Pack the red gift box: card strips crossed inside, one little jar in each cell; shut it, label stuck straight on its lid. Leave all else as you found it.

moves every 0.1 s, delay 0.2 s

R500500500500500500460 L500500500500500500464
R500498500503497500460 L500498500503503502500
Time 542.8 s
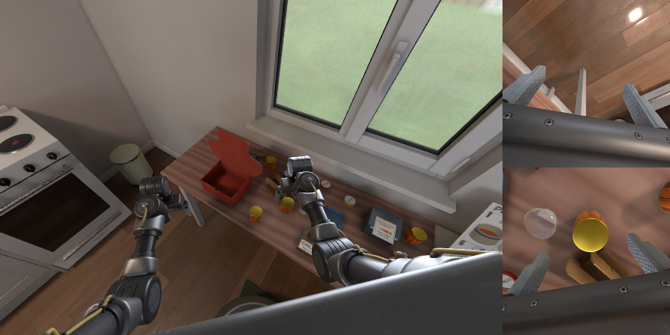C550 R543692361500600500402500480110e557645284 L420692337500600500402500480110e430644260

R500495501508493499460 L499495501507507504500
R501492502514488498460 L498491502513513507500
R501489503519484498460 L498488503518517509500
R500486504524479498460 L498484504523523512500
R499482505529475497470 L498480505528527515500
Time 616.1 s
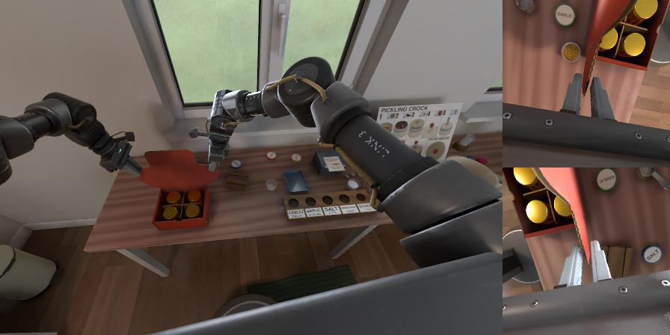C550 R460648368470595497490500599014e528554335 L393648361531595503510500401014e382561300

R500499500500500500497 L500500500500500500497
hold
R500500500500500500497 L500500499500500500497
hold
R500500499500501500500 L501500499500499500500
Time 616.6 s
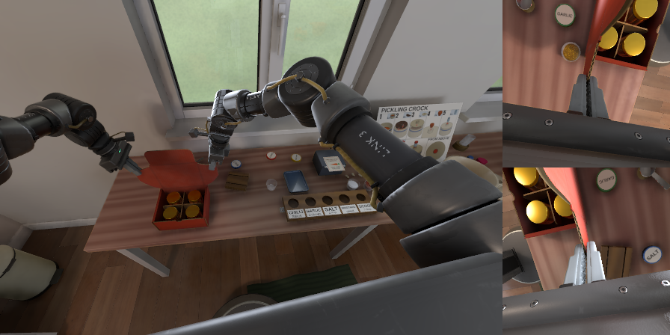C550 R460648368469595497490500599004e528554335 L393649361531595503510500401003e382561300

R500500497500506500500 L501500496500494500506
R500500493500513500500 L502500493500488500500
R500501488500520500506 L503500488500481499500
R499501485499524501500 L505501485500476499500
R498502483499527502500 L506501483500473498500
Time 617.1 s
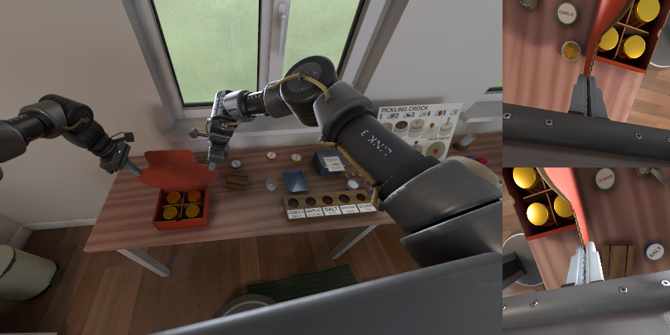C550 R460648367469595499497500600002e530553336 L393649360530595506518500402002e378561296

R496502482499529503500 L508502483499472496500
R495503482499530504500 L509502484499471495500
R493503483498530505500 L511502485500471494500
R492504484498529506500 L512503486500471493500
R490504484498530507500 L513503487501471492500
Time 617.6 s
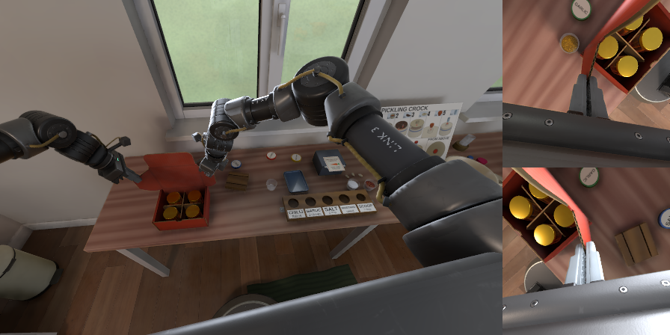C550 R459649358469594516547500588003e535556338 L396649352526594521564499423003e361567279

R489505486499529508506 L513504489501472491500
R488505487499529509500 L514504490501472491506
R488505488499528509500 L514504491501472490500
R487505490499528510500 L514504493502473489500
R487505491500527511500 L514504495502474489500
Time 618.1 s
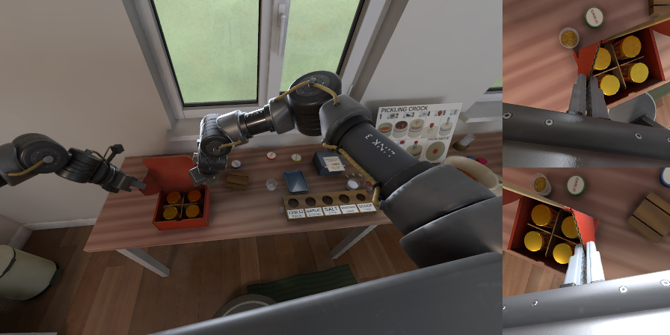C550 R454650352469590532583509555004e531562336 L402650346523590537592492463004e355574269

R488506492501525511506 L513504496503476490500
R491507491503518511500 L511505495503481491506
R494509489505509510500 L508507494504487493500
R498513487507501510500 L505509491506494495500
R500515486508496509500 L503512489508499497500
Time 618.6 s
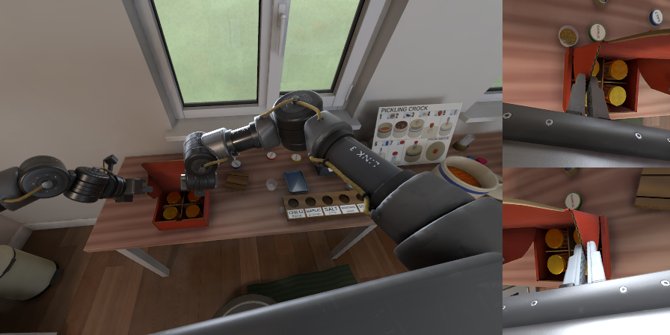C550 R450651348470583547595522521005e525569333 L407652344519584550598479498005e353579264

R500517486509494508506 L502514488509501498500
R500518486510494508500e506512500 L501515488509502499500e494511477
R500519487510494508500 L501516489509502499500
R501520488510493507506 L500517490509502499500
R501521489509492507500e491500496 L500518491509502499500
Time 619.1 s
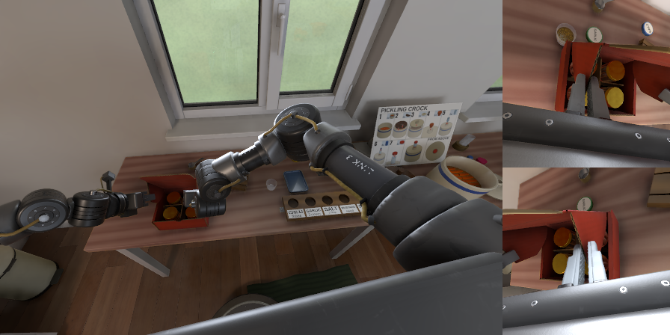C550 R449656343457568559590532529007e527576334 L408657339520575563597475499006e350586253

R501520491509493506500e483498493 L500517492509502499506
R501518494508494505506e480499491 L500516494508501499500
R499516494506494504500e491510493 L500513496507501500500
R500513497505495504500e512526498 L500511497505501500500
Re517526501 L501508499503501500500
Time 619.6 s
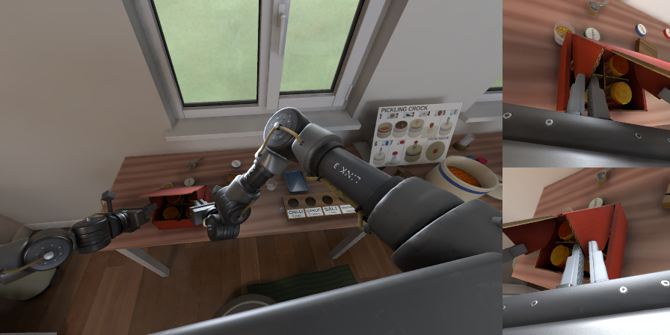C550 R449664338443550565582534546010e521578330 L409665334522563575597476492006e350594242

R502505501501498501506 L501504500
hold
R500501501
L500500500499500499500
hold
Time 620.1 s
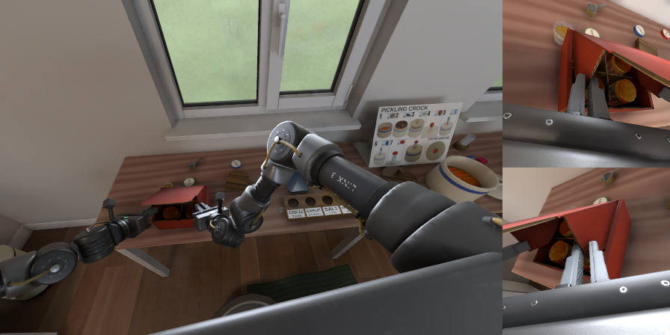C550 R450667337439546565579534550010e525584330 L409667333522559577597477489006e351596241

hold
L500501500499500499510
L500501500500500499509
hold
hold
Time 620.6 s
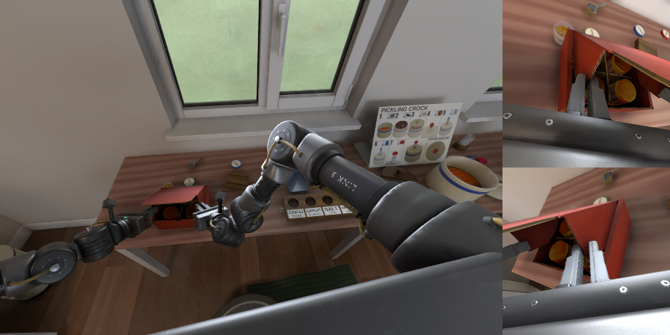C550 R450667337439546565579534550010e525584330 L409667333523560577597476490008e351596241

L500499499499500500500
L498492490
L494483480499500500500
L490475476496500501500
L487472479491501501496
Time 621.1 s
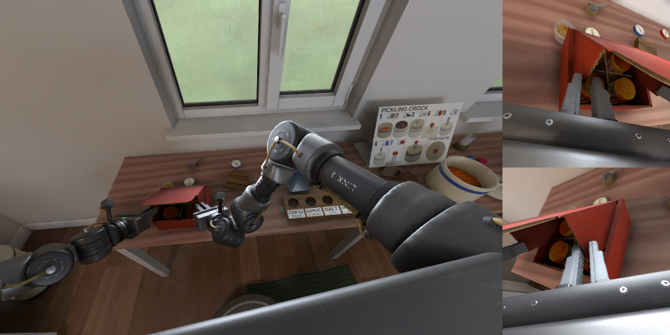C550 R450667337439546565579534550010e525583330 L408664329523560577597476490015e349593237

L486470488486501502500
L486470496483501503500
L491464505485500503497
L500458511488500502500
L518463514493500501497
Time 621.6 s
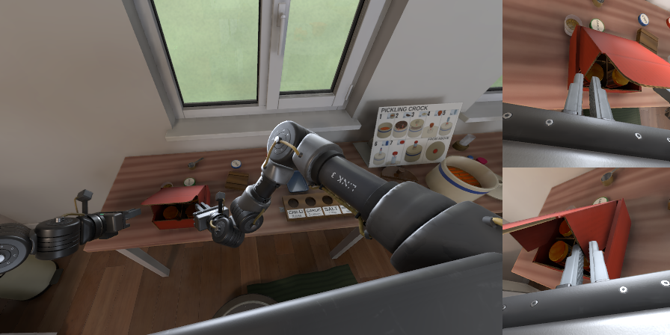C550 R450667337439546565579534550010e525584330 L402651323521574564597478493006e344580235

L534474514e512491545
L548488510
L549498505
L537508497
L521513491
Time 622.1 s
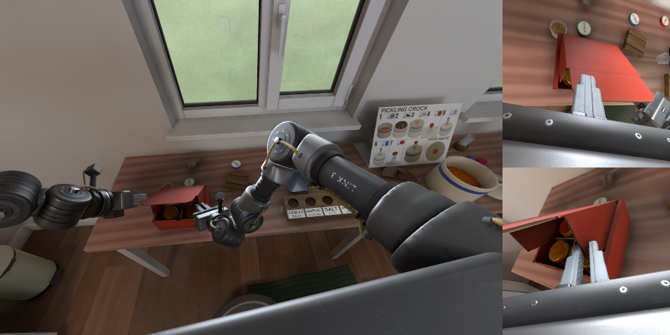C550 R450667337439546565579534550010e525584330 L418639329520579558597478495000e349575257

L508517487
L503517486
R500500500499500501500 L501519488
L501520490
R500499501 L500521493
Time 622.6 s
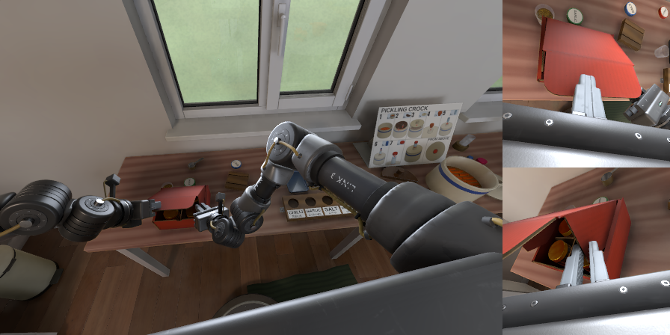C550 R450667337439546565580534550010e525584330 L424646324520579558597478495000e351581258

L500522496
L499523500
R500499501499500501510 L499521501
R500499500499500501507 L499514501
L499507500
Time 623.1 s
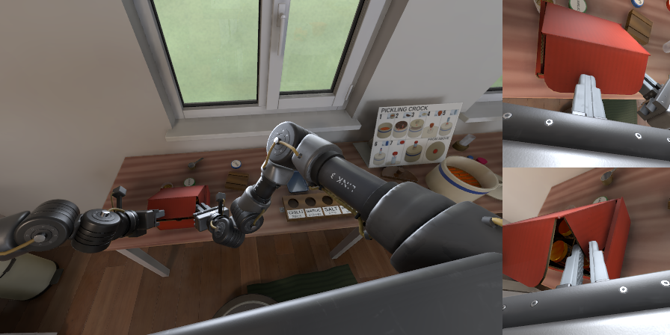C550 R450667337439546565579534550011e525584330 L424656322520579558597478495000e352588254

R499500499500500500500
hold
hold
R501500499499500500500e503502501
R506496496495499500500e518503507 L500501501
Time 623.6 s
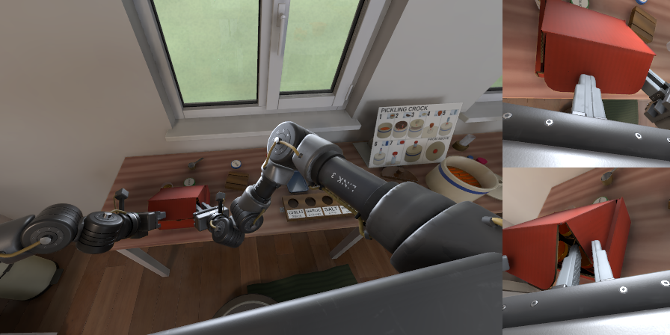C550 R450667337439546565579534550017e525584330 L424657322520579558598478495000e352589254

R511491492490499500500e537503513
R516485489485498501500e556507516
R518482488483498501496e562508514
R520481493483499498500e558505510 L500504503
R520480500484500494500e543498507 L500507504
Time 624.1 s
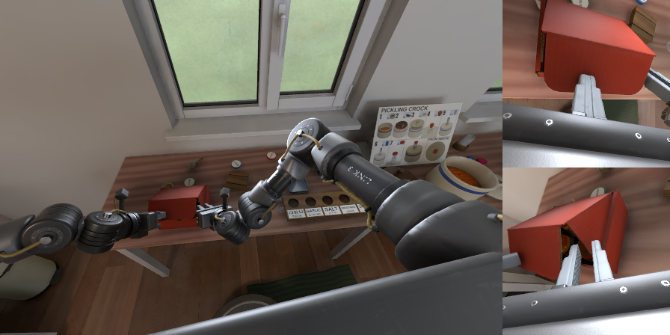C550 R455662333438556554578543545017e544587336 L424657322520579558598478495000e352589254

R520481509485501491496e524487506 L500509506
R518482515485502489500e507477507 L500509506
R508484521485503488497 L500508507
R495487525484503490500 L499508507
R478491527483502492497 L499508508
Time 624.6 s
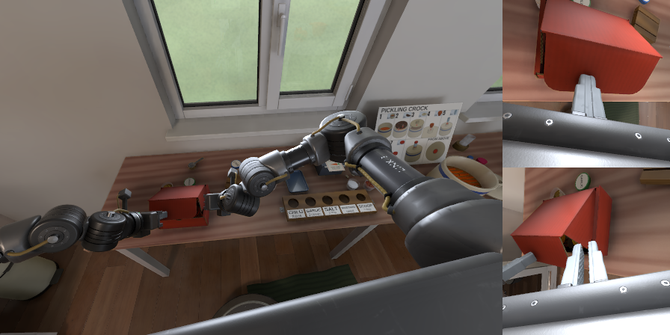C550 R464653337448576538585542532001e555580339 L423661324520579558598478495000e353591254

R465495528483501495500 L499508509
R457500523485500497500 L500508509
R456505515487500498500 L499507509
R462511502492500499500
R472515491 L500501503
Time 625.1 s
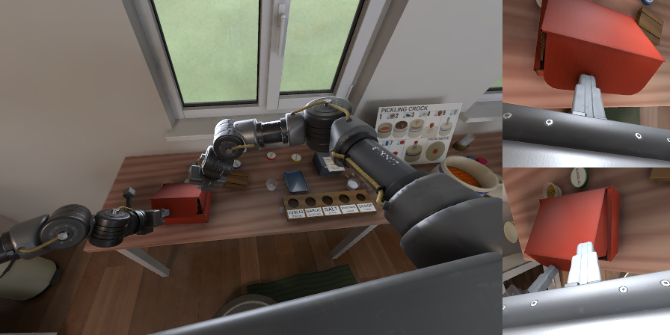C550 R450651348455587519589541520000e543574339 L423664328520579558598478495000e354593255

R485512489500500500500
hold
hold
hold
hold
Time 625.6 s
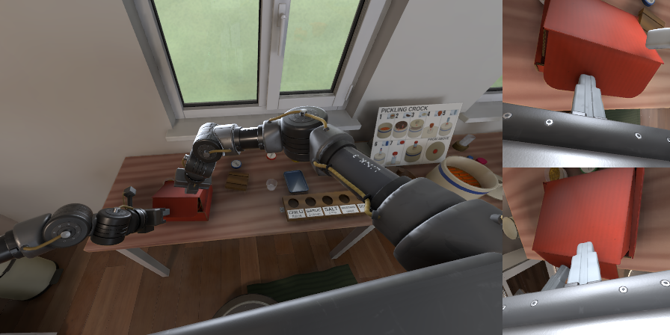C550 R440655345456589514589541518000e530577334 L423665329520579558598478495000e355593256

R514503505499502499500 L501500501500500500500
R528506510498505497500
R541513516497507495500
R541520517496507494500
R528534515495505491500
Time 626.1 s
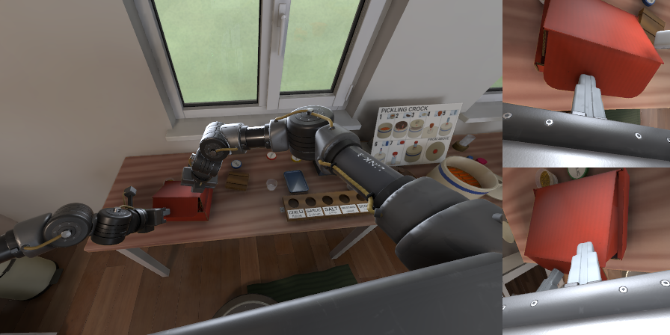C550 R447657348459590515591539514000e534577335 L423665329520579558598479495000e355593256

R509543512494503490500 L500501500
R496539506495502492500
R495529503
R497520501
R500516500 L501500501
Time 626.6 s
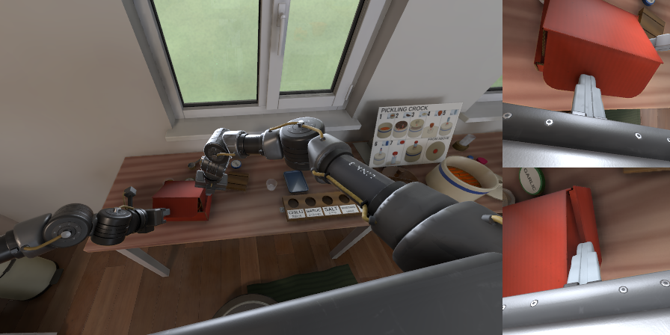C550 R455674354472596509596527504000e529585331 L423665329520579558597478495000e355593256

R501509500 L501501502500504500500
L500503504500507500500
L498505506500507500500
L497505507e500497504
L498504506e500497504
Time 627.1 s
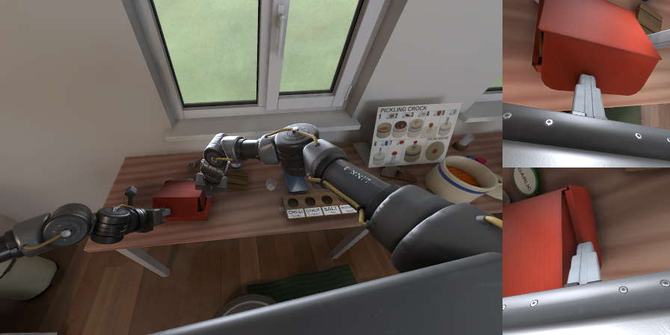C550 R454676355471595510596528505000e528586331 L423665330524579557597478488000e354593256

Le501499503
hold
L498501503500500500500
hold
hold
L498503507
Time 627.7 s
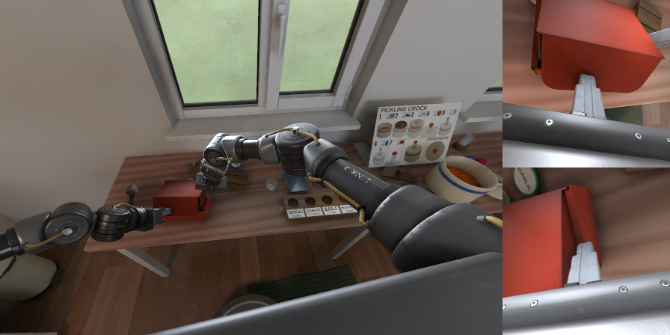C550 R454676355471595510596529505000e528586331 L423666331525579556597478487000e354592257

L498504511500500500500
L498505514
L498505515
L498505514
L498504514
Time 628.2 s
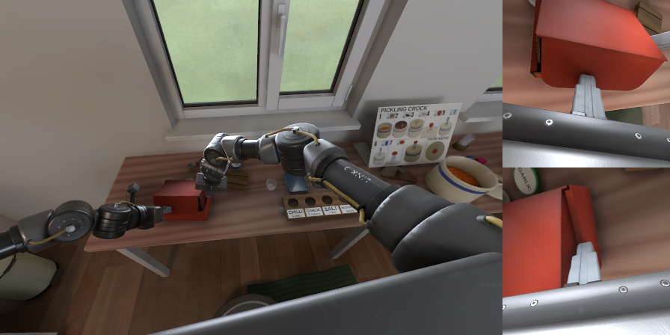C550 R454676355471595510596529504000e528586331 L423667333525579556597478487000e355593259

L498502510
hold
L500501503
hold
hold
